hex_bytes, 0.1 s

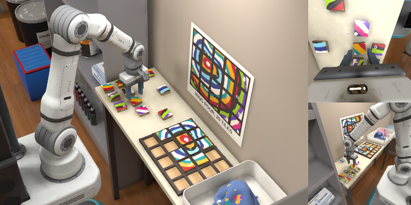R -83 1209 1368, 0 100 0, -79 0 -61, 47. Camera 2057, 0 68 74, 100 0 0

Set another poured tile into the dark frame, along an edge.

8008008548008008007DE
